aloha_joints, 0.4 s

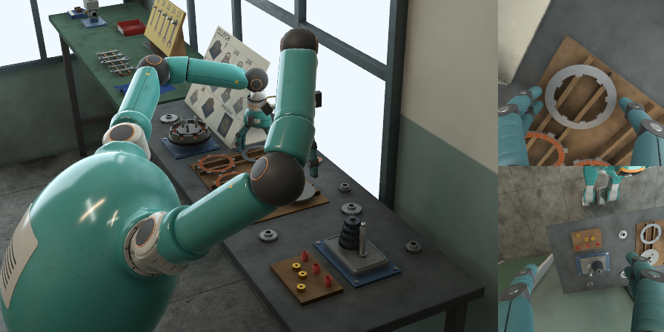R joints 168 73 -87 94 134 -115 -26, 398 -187 360, 0 0 -100, 0 100 0, 126, tips 0 -75 146, 12 74 147, -12 74 147. L joints 130 96 -107 91 -74 78 -34, 525 449 31, 0 0 -100, 62 -79 0, 114, tips 0 66 146, 12 -65 147, -12 -65 147. Torso joints 328. Base. Camera -108 -1412 1070, 27 83 -49, 94 -33 -4
[2.272, 1.671, -1.860, 1.580, -1.288, 1.367, -0.591, 0.90, 0.000, 0.066, 0.146, 0.012, -0.065, 0.147, -0.012, -0.065, 0.147, 2.930, 1.282, -1.524, 1.637, 2.334, -2.009, -0.452, 1.00, 0.000, -0.075, 0.146, 0.012, 0.074, 0.147, -0.012, 0.074, 0.147, 0.328, 0.000, 0.000, 0.000]

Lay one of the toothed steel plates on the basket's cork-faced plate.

[2.261, 1.669, -1.862, 1.581, -1.290, 1.352, -0.593, 0.85, 0.000, 0.061, 0.146, 0.012, -0.061, 0.147, -0.012, -0.060, 0.147, 2.930, 1.281, -1.524, 1.637, 2.334, -2.009, -0.452, 1.00, 0.000, -0.075, 0.146, 0.012, 0.074, 0.147, -0.012, 0.074, 0.147, 0.328, 0.000, 0.000, 0.000]
